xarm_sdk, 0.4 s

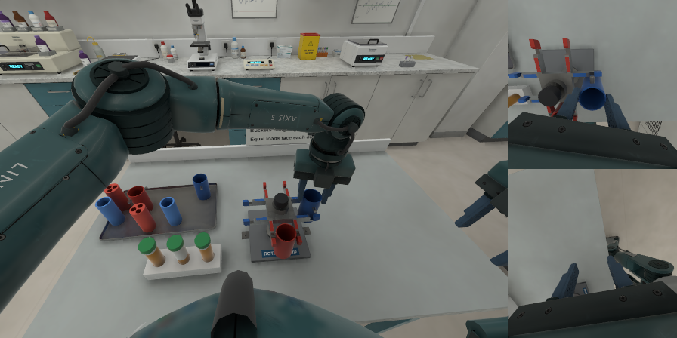R 240 -384 233, 0 0 -100, -100 -1 0, 53. L 402 -167 164, 1 1 -100, -24 -97 -1, 45. Base. Camera 113 -6 522, 74 -5 -67, -7 -100 0
right.set_servo_cartesian([240.3, -384.2, 233.4, 180.0, 0.1, -89.7])
right.set_gripper_position(412)
left.set_servo_cartesian([402.0, -167.0, 163.9, -179.6, -0.2, -14.0])
left.set_gripper_position(346)
base.move(0.0, 0.0, 0.0)

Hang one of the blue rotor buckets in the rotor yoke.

right.set_servo_cartesian([240.1, -384.3, 233.4, 180.0, 0.1, -89.7])
left.set_servo_cartesian([402.1, -166.0, 133.2, -179.6, -0.3, -14.0])
left.set_gripper_position(300)
